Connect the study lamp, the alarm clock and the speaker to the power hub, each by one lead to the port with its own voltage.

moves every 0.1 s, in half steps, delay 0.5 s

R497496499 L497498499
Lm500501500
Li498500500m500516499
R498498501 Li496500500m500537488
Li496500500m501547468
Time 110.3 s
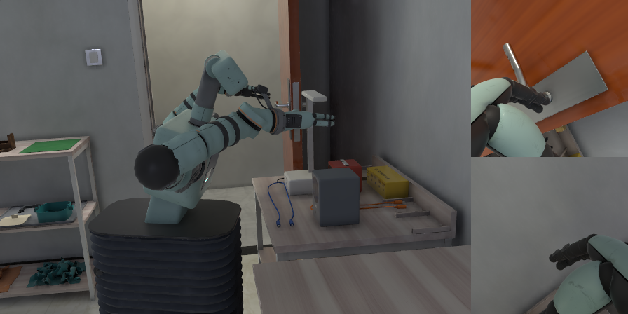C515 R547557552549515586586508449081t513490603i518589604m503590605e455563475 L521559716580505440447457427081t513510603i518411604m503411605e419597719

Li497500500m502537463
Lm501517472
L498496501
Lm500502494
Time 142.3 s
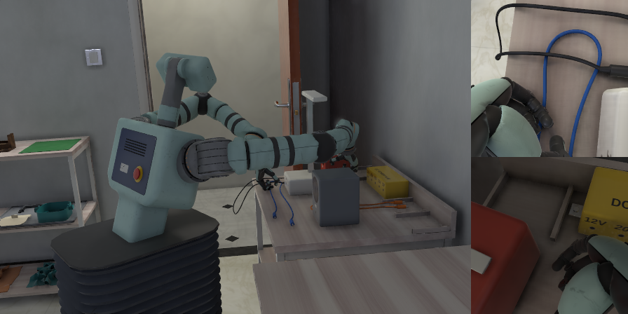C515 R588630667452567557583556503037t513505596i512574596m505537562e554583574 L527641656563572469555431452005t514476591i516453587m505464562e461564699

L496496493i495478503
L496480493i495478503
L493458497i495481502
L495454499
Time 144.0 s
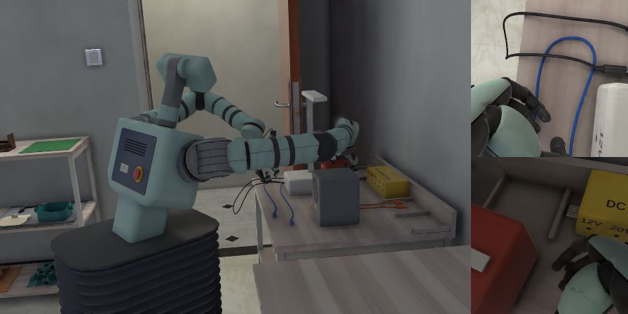C515 R588628666453567557583556503037t513505596i512574596m505537562e554582572 L526632654564569467553429454012t515478590i514443592m505463563e459559700

L501454509519508500500
L503446521526510501500
L507450531531510501500
L509456539532512499500
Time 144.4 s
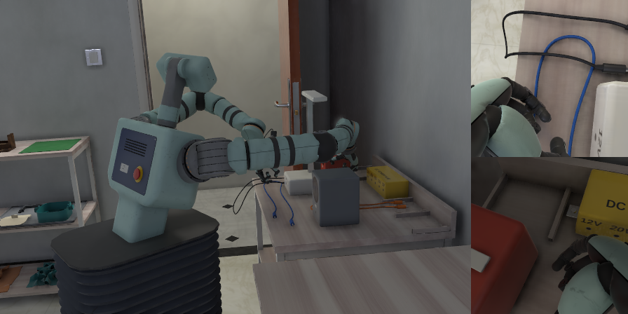C515 R588628666453567557583556503037t513505596i512574596m505537562e554582572 L527633654564569467553429454012t514478590i515443592m505463563e459559699

L509460543534512498500
L510466545535512496500
L511474547534512494500
L512488551534512494500
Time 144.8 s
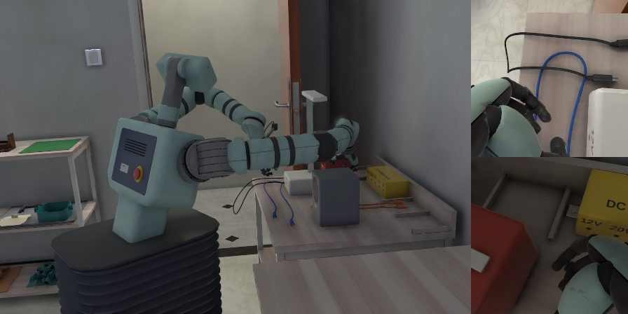C515 R588628666453567557583556503037t513505596i512574596m505537562e554582572 L527625657562574473551436443012t514478590i515443592m505463563e459552696

L511502554534512491500
L510514552533512490500
L510526548532512488500
L511536542531512486500
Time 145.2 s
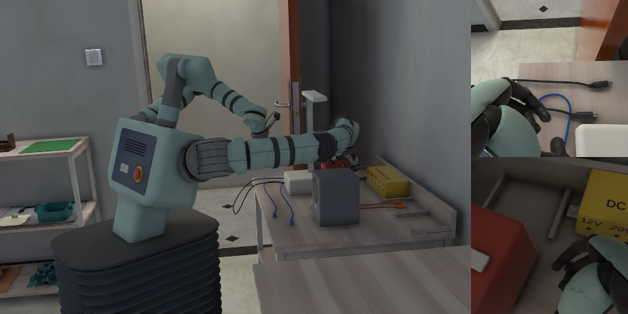C515 R588628666453567557583556503037t513505596i512574596m505537562e554582572 L530617666561578486544452424012t515478590i515443592m505463563e458543691

L512542537531512486500
L514548527530512484500
L514552515528512484500
L511548507522508487500
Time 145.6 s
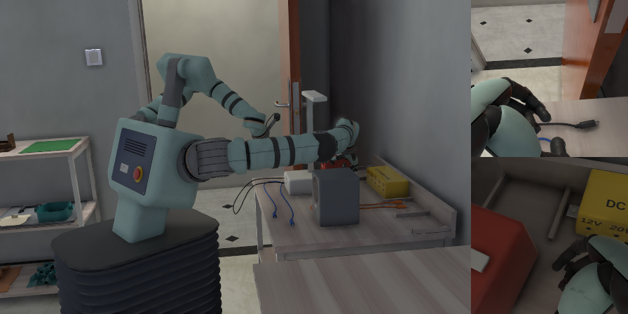C515 R588628666453567557583556503037t513505596i512574596m505537562e554582572 L533616677564576498535468412012t515478590i515443592m505463563e458541689

L510540501514506489500
L503524498
hold
hold
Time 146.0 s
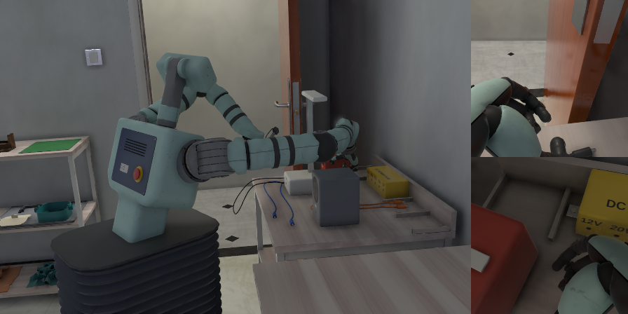C515 R588628666453567557583556503037t513505596i512574596m505537562e554582572 L537626687573568510523490403012t515478590i515443592m505463563e463546687

hold
L526518505
L552536509500498500500
L539536507
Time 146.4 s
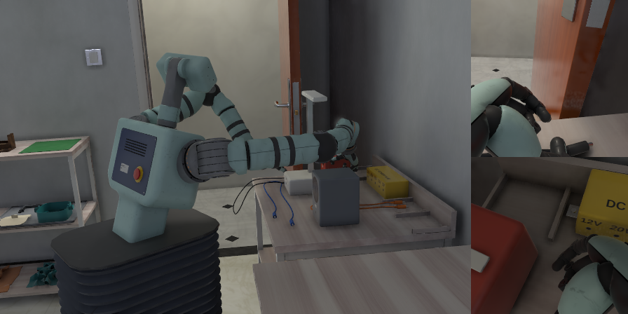C515 R588628666453567557583556503037t513505596i512574596m505537562e554582572 L540634688578561514517500402012t515478590i515443592m505463563e469554683

L515524502
R495494499 L502516499
L497510499
L497504499
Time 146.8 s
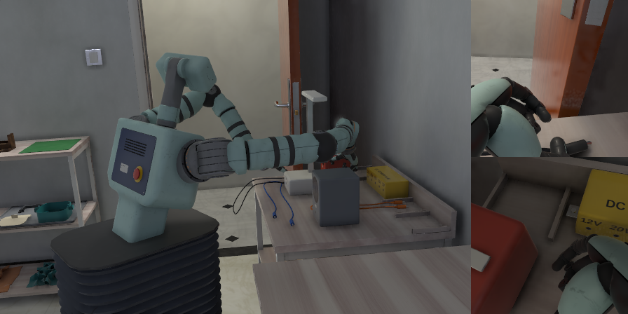C515 R588628666453567557583556503037t513505596i512574596m505537562e554582572 L540635688578561514517500402012t515478590i515443592m505463563e470556683

hold
Lm500500499
Lt500497500i500505500
Lm500501500
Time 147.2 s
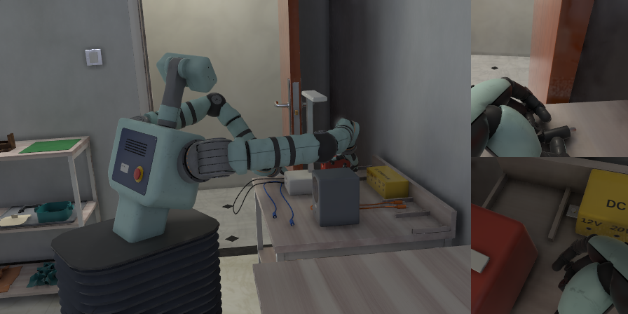C515 R588628666453567557583556503037t513505596i512574596m505537562e554582572 L548643689578561514518500402012t515478590i515443592m505463563e474564682

Lt500496500i500505500m500500501
Lt500502500i501505500
Li501505500
Li501505500
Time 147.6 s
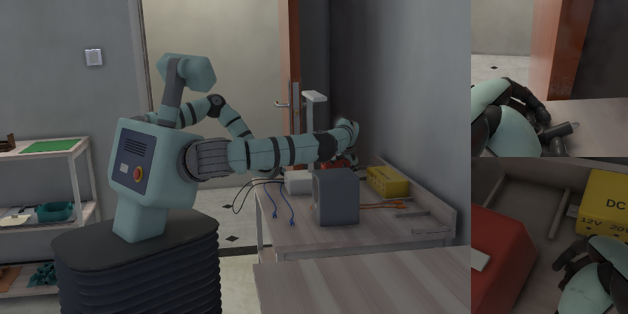C515 R588628666453567557583556503037t513505596i512574596m505537562e554582572 L548644689578561514518500402012t515478590i515443592m505463562e474565681

Li501505500
Li501505500
Li500505499
Li500505499
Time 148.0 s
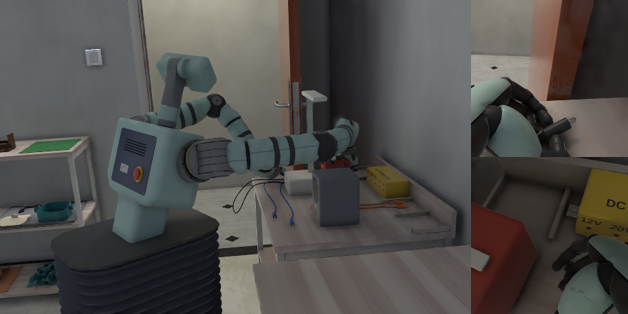C515 R588628666453567557583556503037t513505596i512574596m505537562e554582572 L548644689578561514518500402007t515475591i515448592m505464562e474565681

L498498501t500497499i500502498
Lt500493498i501505497m500500498
Lt501490496i502508494m500500497
Lt501490496i502509494
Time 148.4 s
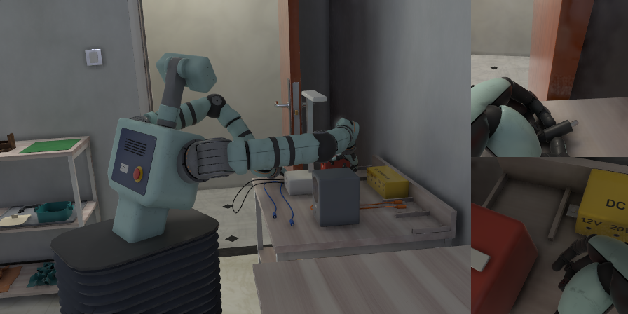C515 R588628666453567557583556503037t513505596i512574596m505537562e554582572 L548644689578561514518500402007t515478591i516454592m505463562e474565681

Lt501490496i502510494m500500497
hold
Lm500500497
Li502511494
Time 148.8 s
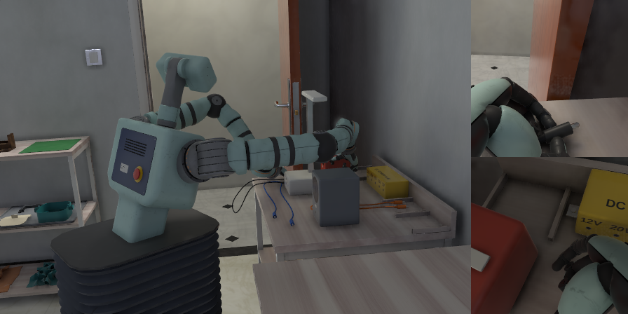C515 R588628666453567557583556503037t513505596i512574596m505537562e554582572 L548644689578561514518500402004t515477591i516456592m505463562e474565681

hold
Lt500490495m500500497
hold
hold
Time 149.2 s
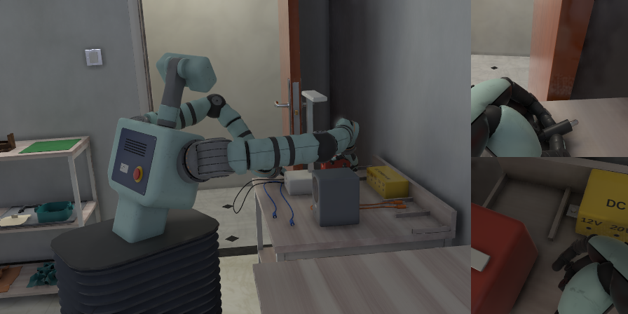C515 R588628666453567557583556503037t513505596i512574596m505537562e554582572 L548644689578561514518500402003t515475591i516456592m505463559e474565681

Lt501493497i502509495m500500498
Lm500500498
R497482499500496496500 L497494499t501492496i502510494m500500498
R498458501502490487500 L497486499m500500498
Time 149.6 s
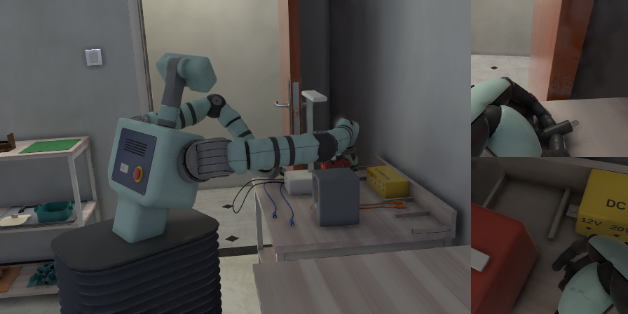C515 R588628666453567557583556503037t513505596i512574596m505537562e554582572 L548644689578561514518500402003t515475591i516456592m505463558e474565681

R500442504503484482500 L498476501
R504436507506478478500 L497468499t500494497i501508495
R510440508506476475500 L503466501497504502500
R513442511508478474500 L513464502488508507500
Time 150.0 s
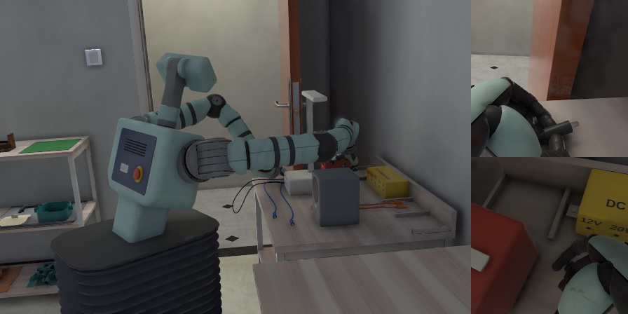C515 R588628666453567557583556503037t513505596i512574596m505537562e554582572 L548644689578561514518500402003t515475591i516456593m505462555e474565681

R517446513509478476500 L523474500481512511500
R524452516509476476500 L534490498476516514500
R516472528512476477500 L539498500475518517500t502493497
R501498541512478477500 L539500500475518517500t502492497i496508495
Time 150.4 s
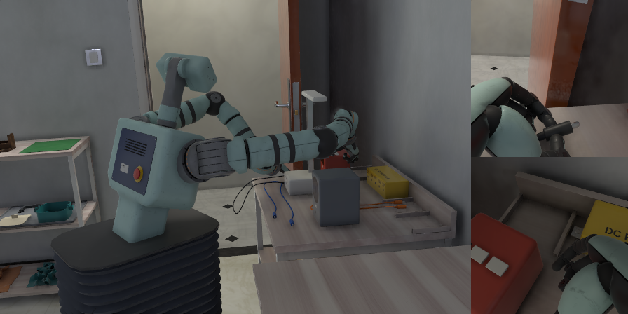C515 R589620666455571554588547512037t513505596i512574596m505537562e554578571 L548641689578561514518500402003t515475591i516456593m505462553e473561682

R486512548512478477500 L538502498473520518500t502491496i496509494
R474516546515478477500 L538504501473520518500t503490495i498511493
R470516539513482483500 L536504502479516515500t503489495i501513491
R473514532510488489500 L534508498485512509500t502488494i502514490
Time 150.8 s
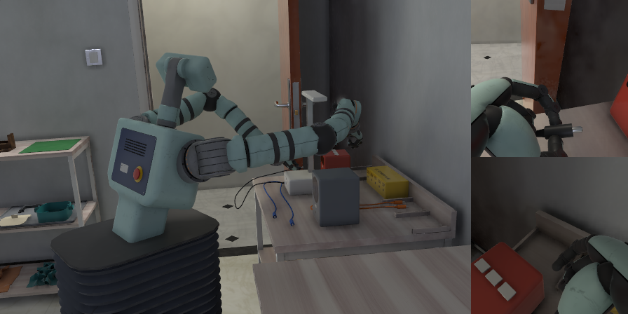C515 R594607669460576550591526533037t513505596i512574596m505537562e553576574 L553636688573568499510488401002t513474591i521457593m505462553e469560687

R482508520506494494500 L522506498491508505500
L507502500497504502500
Lt502490496i503512492
Lt502493497i502509494
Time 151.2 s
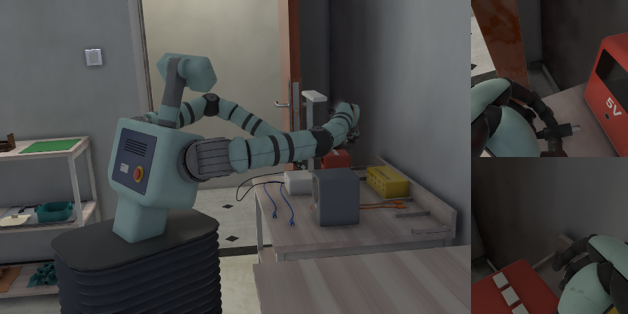C515 R593609679464578551586507550037t513505596i512574596m505537562e552581579 L562637688561575476500470405002t513474591i517456593m505462553e469566689

Lt502494498i502508495
hold
hold
R495500499 L496498498500498500500
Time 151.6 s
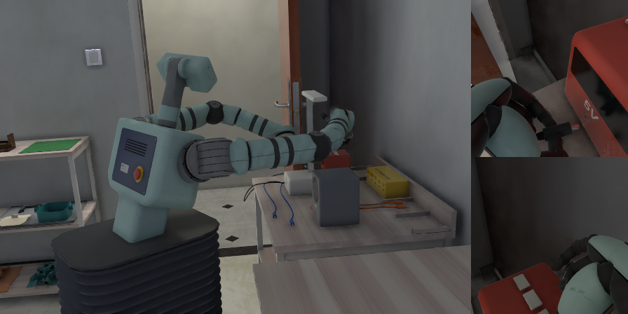C515 R589612684465578552583500556037t513505596i512574596m505537562e552584581 L568639688555576467496463407002t514474591i516456593m505462553e472572687

R492516498 L498496497500492500500
R492532498 L501494497501486497500
R495532499 L501494497501482497500
R495524499500498500500 L501494497501482497500
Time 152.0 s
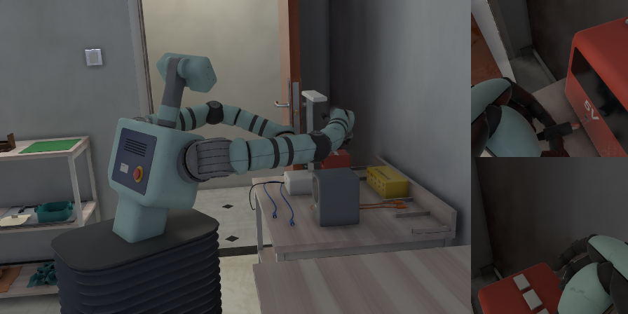C515 R589612684465578552583500555037t513505596i512574596m505537562e552584581 L568639688555576467496463407003t515474591i516456593m505462553e472572687

R495510499 L501496497
R495510499 L502498499500496500500
Rt498499499 L503498501
L504498500
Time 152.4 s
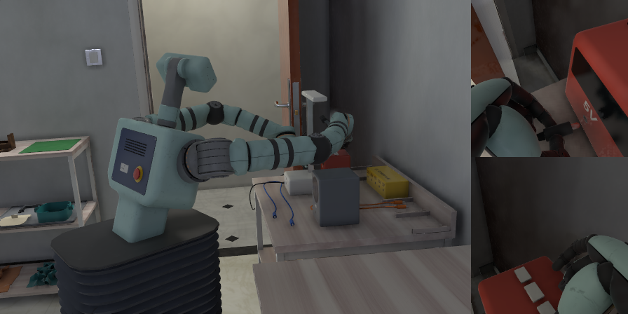C515 R589615684465578552583500555037t513505596i512574596m505537562e552586581 L568639687557576469499463407003t515475591i516456593m505462553e473572686

Rt497499500 L504498500
Rt497499500 L505496501
Ri498499501
R496508500498500501500t496499501 L500498500t500493497
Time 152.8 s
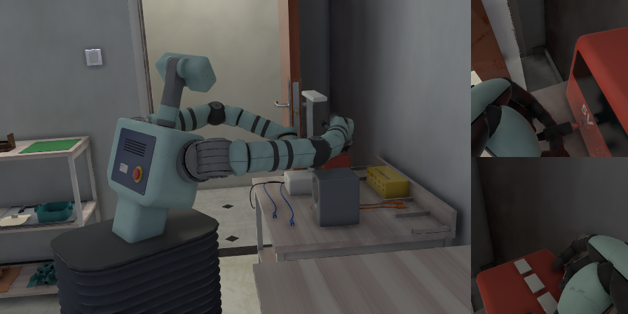C515 R588618684465577553583499556037t514506595i513574596m505537562e551588580 L569639687561575475508463408003t515475591i516456593m505462553e474572683

Lt500492496i502510493
Lt501491496i503511493
Rt496499500 Lt502489494i503513491
L502496499501496502500t502485492i503516488
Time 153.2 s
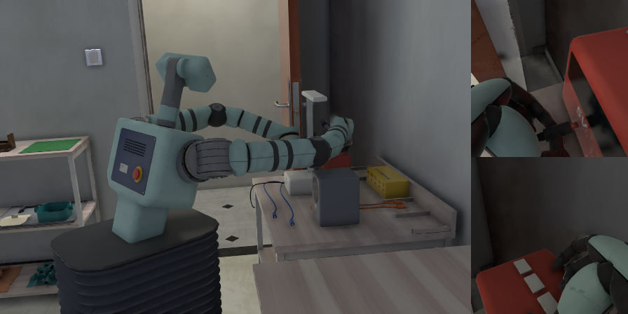C515 R589618684465577553583499556037t514505595i514574596m505537562e552588580 L570639687561575475509463408003t515475591i516456593m505462553e475574682

Ri498498501 L506496499500490504500t502486493i504515489
Rt495498500 L508496498500488504500t502485493i504516489
L508498498499492503500t503485492i504517488
L509498499
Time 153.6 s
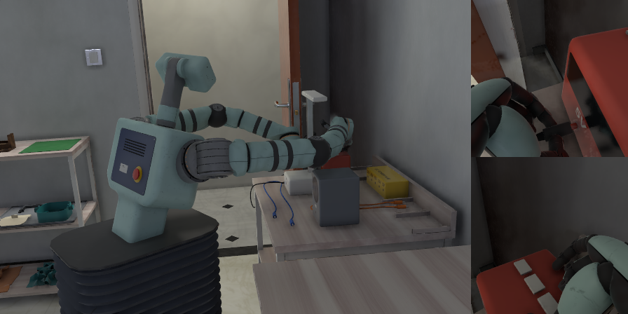C515 R589618684465577553583499556037t514505595i513574596m505537562e551588580 L571639687561575475508463408003t514474591i516456593m505462553e475574682

L509498499
L508498498
hold
L500496500501506497500
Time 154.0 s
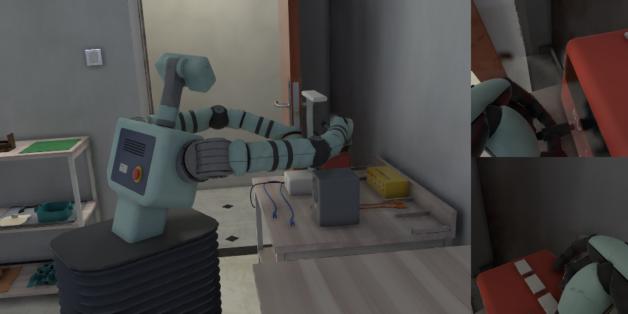C515 R588618684465577553583499556037t513506595i513574596m505537562e551588581 L571638687560577478514463408002t513474590i516456593m505462553e477576678

L496498500501512495500
L495498499
Ri500498500
hold
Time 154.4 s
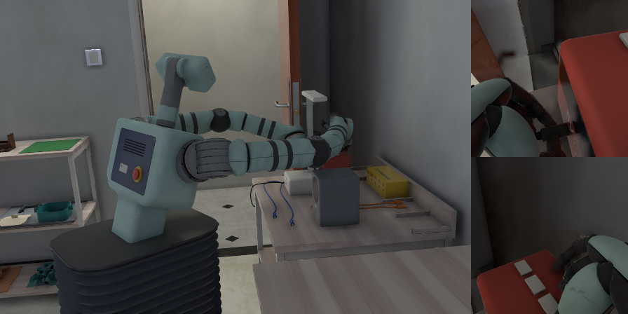C515 R588618684466577553583499556037t513505595i512574596m505537562e551588581 L573639687560577479516463409002t512473590i516456593m505462553e478578675

hold
R496504498 Lt502487494i503514490m500500501
R495500499e498494508 Lt501495498i501503495m500500502
R495490499 Lt501503501i499490499m500500505
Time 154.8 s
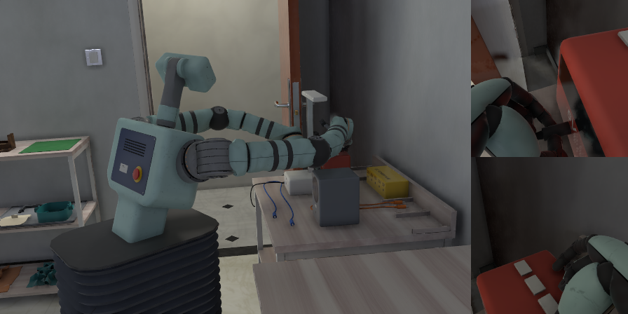C515 R589618684465577553583499556038t513505595i512573596m505537562e552588580 L573639687561576476510463408002t514473590i516456593m505462553e477576679

R496478498 L496494500t500506500i498486499m500501505
R496458498t499499500i500501500 L488484500t501508501i499486500m500501505
R499442494t502501500 L479472501i499492500m500500503
R514444469t503501500 L469458499t501502500i500498500m500500504
R533454438t503501500 L460450498499500503500t500499500
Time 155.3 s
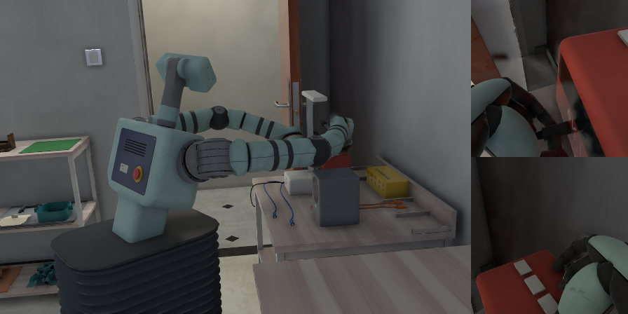C515 R589618684465578553583500556038t513505595i513573596m505537562e552587580 L573639687561576476510463408002t513473590i516455593m505462553e477576679

R543458423497498499500 L436456494494496510500t500496499i500504499m500500502
R543458419493496497500 L413466491490490518500t500498500i500501500m500500501
R534452420491494496500 L401464494487484522500t500497499i500503499
R521448418488492495500 L399456495485482525500t500501500i500499500
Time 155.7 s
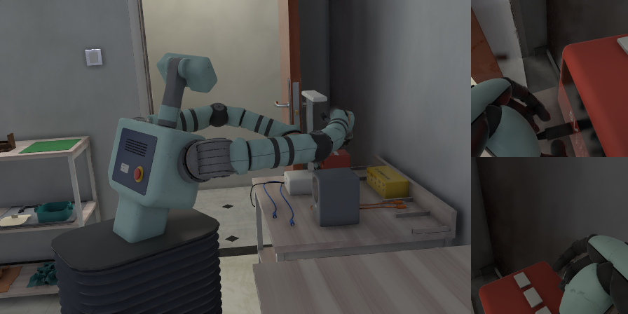C515 R589610683465578552583500556038t510504595i512573596m505537562e552583580 L571636687561576477510463408016t514481591i514441592m505463559e475572681

R504444416487492494500 L399448495480482526500t500501500
R488440417487492494500 L402444495480484526500e450452522
R472438421486492496500 L405442496479484524500e448454519
R461440426486492496500 L406442498477482523500
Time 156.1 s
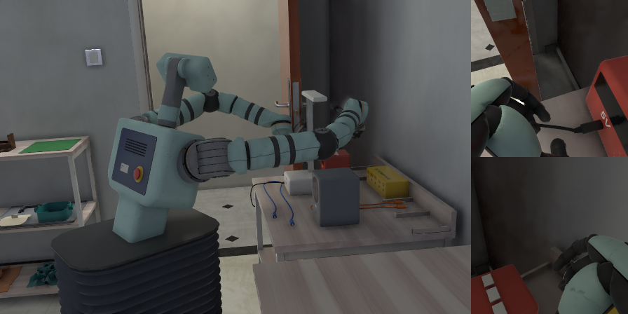C515 R597602670465579551582500557037t512505595i512573596m505537562e554579570 L561628686558578476514461409014t514479590i514442591m505463562e468558689

R453444428488492495500e490462443 L406442498476482521500
R450446427488492495500 L406442498475484520500
R448452424488492495500 L404440499473484518500
R447462422485490495500 L406442498472482516500
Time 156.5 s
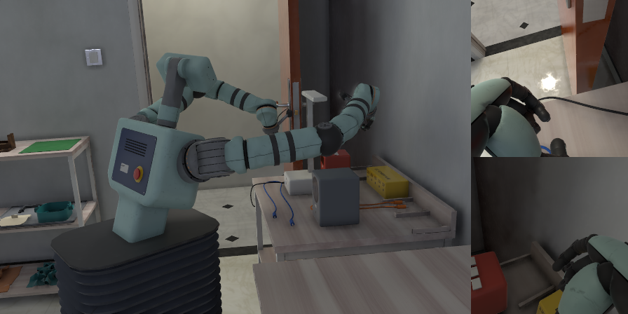C515 R601590649466585541579502561037t513505595i512573596m505537562e555573558 L537617685547584473535454418014t514479590i514442591m505463562e456545695

R445470419485490495500 L406442498471482515500
R442478418488492495500 L407444500472484512500
R441488416488492495500 L413448498474486511500
R444494417488492495500 L424454497477488509500
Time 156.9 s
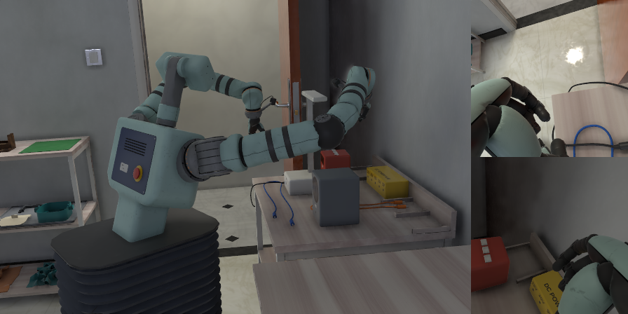C515 R592578633468589532576504565037t513505595i512573596m505537562e552565543 L516604684540585464552447433014t514479590i514442591m505463562e441536700

R452500426488492495500 L441464498482490506500
R459506438489494497500 L458474499489494504500
R471516459493496500500 L478484499
R484522477496496500500 L493494500
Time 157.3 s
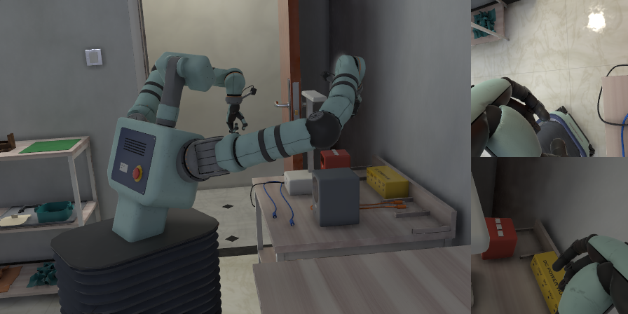C515 R580572614471593521572506569037t513505595i512573596m505537562e546560527 L496592683538580453564441452014t514479590i514442591m505463562e422534706

R494514490
hold
hold
R496498500
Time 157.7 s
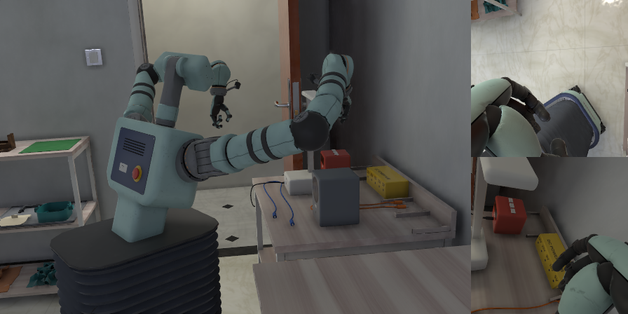C515 R570572598475596513569509572037t513505595i512573596m505537562e537558513 L483584683539575446570438465014t514479590i514442591m505463562e409535709

hold
L498498497
L501500490495500499500
L505502481489500497500
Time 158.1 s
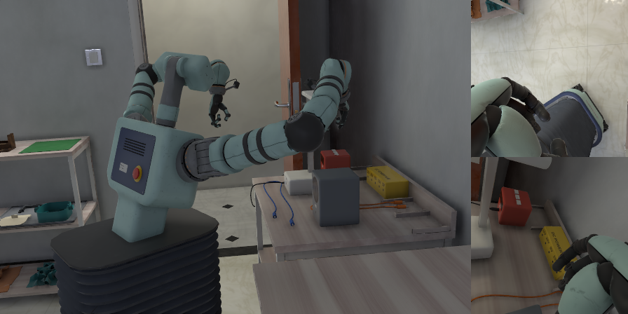C515 R568576594475596510568510573037t513505595i512573596m505537562e534557510 L482583683538575445570438465014t514479590i514442591m505463562e409535709

L510504471482500497500
L513506462477498497500
L514504452472498496500e518528515
L516502444463496496500e519540521
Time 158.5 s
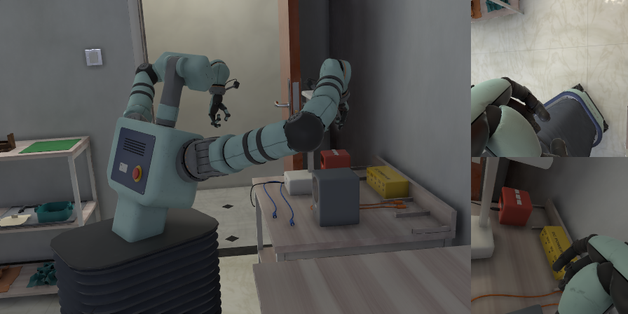C515 R568576595474596510568510573037t513505595i512573596m505537562e534557510 L482583682538575445570438465014t514479590i514442591m505463562e409534709

L519496438456492496500e518542522
L519488433450490497500e518544522
L518480431444486500500e515554526
L518468436438482502500e514562527
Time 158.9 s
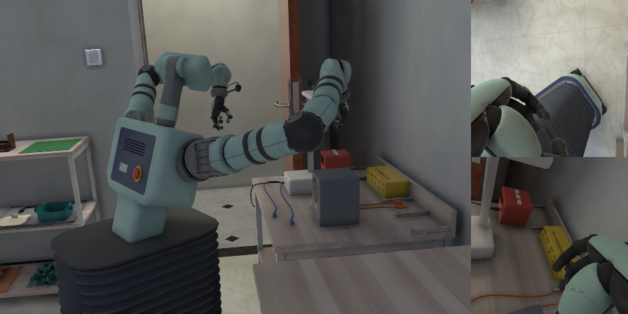C515 R568576595474596510568510573037t513505595i512573596m505537562e534557510 L485585676540567437569433473014t514479590i514442591m505463562e411537710

L518456445431478506500e511568526
Re506502506 L518446457426474512500e504576526
L520436474421470519500e496584525
L521428499417466524500e492590521
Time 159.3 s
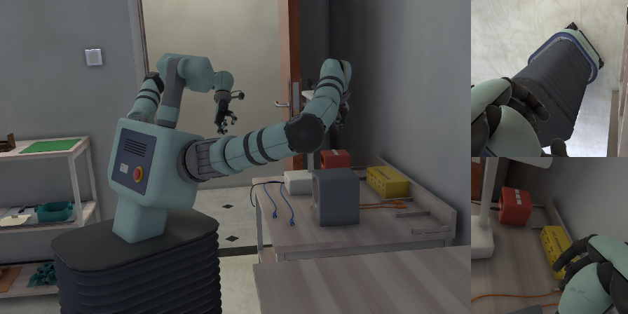C515 R568576595474596510568510573037t513505595i512573596m505537562e534558510 L489584662545544422569427499014t514479590i514442591m505463562e415545714

L521426524413464530500e481594518
L521430551410464537500e475596513
L518440578406466542500e465596507
L514456601405468547500e454594501
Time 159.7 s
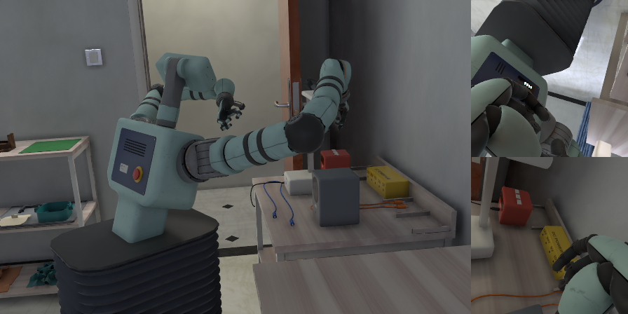C515 R568576594474596510568510573037t513505595i512573596m505537562e534558510 L494574649557506418569442544014t514479590i514442591m505463562e417559720

L507476621404472550500e446594495
L498498634403474553500e439590487
L486518636404478554500e430584481
L472538633404482554500e424576473
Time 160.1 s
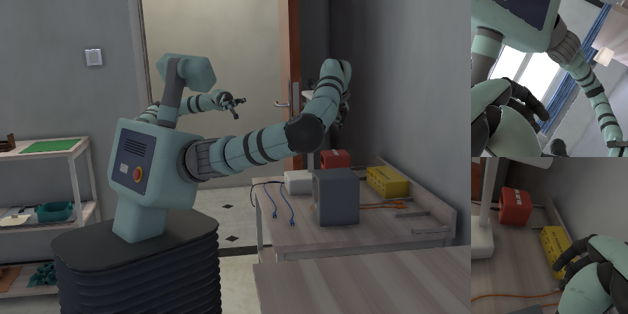C515 R568576595474596510568510573037t513505595i512573596m505537562e534558510 L501557654579478443559499581014t514479590i514442591m505463562e412577724

L458552625406486553500e420566466
L444564610409490550500e417556461
L432572594412492548500
L423572574417496544500
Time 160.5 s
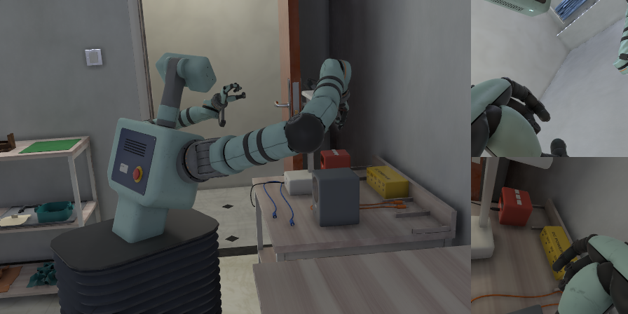C515 R568576595474596510568510573037t513505595i512573596m505537562e534558510 L503552681596485477526572565014t514479590i514442591m505463562e400595723

L414572558425494542500e417528447
L406572546436492540500e425536440
L401570538444490538500e424518438
L399562525452490537500e425496440
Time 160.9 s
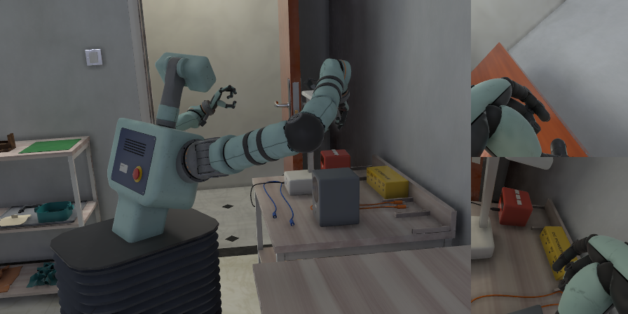C515 R568576595474596510568510573037t513505595i512573596m505537562e534558510 L497562706599511487490599511014t514479590i514442591m505463562e381606716

L398552512459492536500e429486440
L399542502462492534500e435476441
L404532494466492532500e441470444
L411524488469494530500
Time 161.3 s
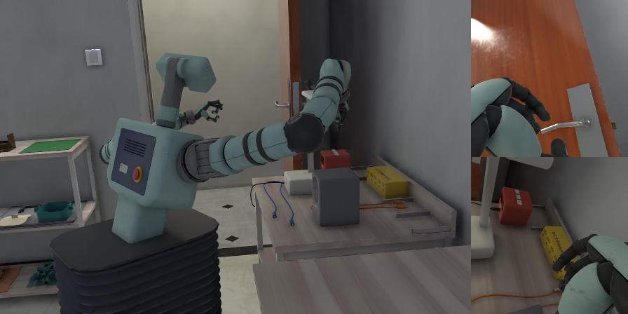C515 R568576595474596510568510573037t513505595i512573596m505537562e534558510 L477582722590536476457575449014t514479590i514442591m505463562e362612704

L420516482474494527500
L429508479479496524500
L438504478483498522500
L448500479485498518500
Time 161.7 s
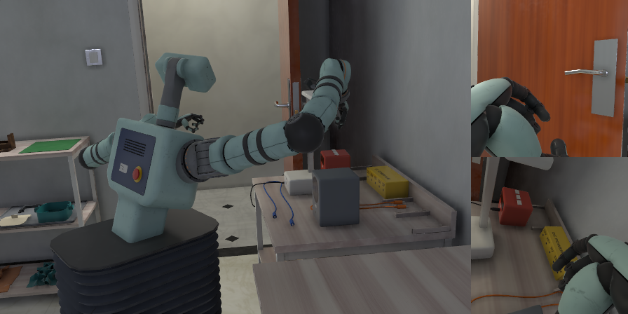C515 R568576595474596510568510573037t513505595i512573596m505537562e534558510 L454594725581549468446541426014t514479590i514442591m505463562e345610690

L458498481486498515500
L467498484491498512500
L478498490493500509500
L487496494496500505500
